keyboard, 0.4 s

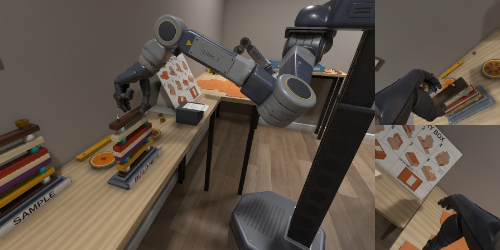R 244 267 1329, -5 100 3, -96 -6 27, 96, tips 15 -12 123, 21 106 124, 4 106 125, -13 107 122, -28 104 102. L -152 210 526, -6 99 -10, 95 3 -32, 36, tips 15 -21 124, 24 -72 125, 7 -73 125, -10 -40 65, -22 -39 59. Base. Camera 412, 1 44 90, 100 -2 0

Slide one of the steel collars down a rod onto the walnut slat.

L> r23 s1
